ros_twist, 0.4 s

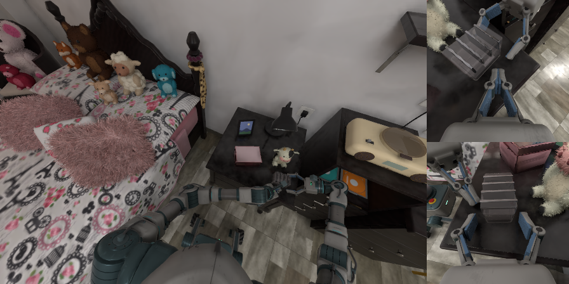R 551 -316 638, 0 88 -48, 100 0 0, 82. L 494 -264 639, 47 -61 -64, -79 -61 -1, 0. Base. Head 18 58. Camera 204 16 1454, 50 16 -85, 30 -95 0

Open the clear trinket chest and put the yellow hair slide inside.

right_twist: {linear: {x: 0.000, y: 0.000, z: 0.000}, angular: {x: 0.00, y: 0.00, z: 0.00}}
right_gripper: {position: 0.051}
left_twist: {linear: {x: 0.000, y: 0.000, z: 0.000}, angular: {x: 0.00, y: 0.00, z: 0.00}}
left_gripper: {position: 0.000}
cmd_vel: {linear: {x: 0.000, y: 0.000}, angular: {z: 0.000}}
head: {pan: 0.00, tilt: 0.00}
